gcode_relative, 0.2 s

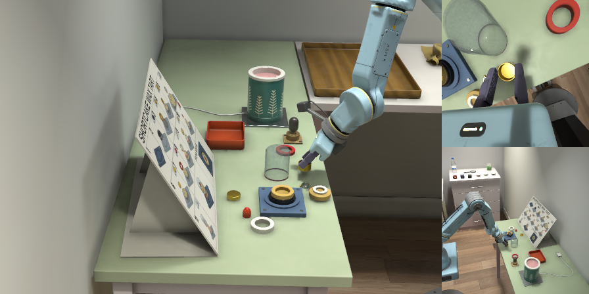R 566 58 43, 56 -18 -81, -31 -95 0, 30. Camera 753 1462 782, 1 -89 -46, -100 -2 1

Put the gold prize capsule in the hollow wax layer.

G91 G1 X15.4 Y32.6 Z14.3 A0.0 B0.0 C0.0 S28.7
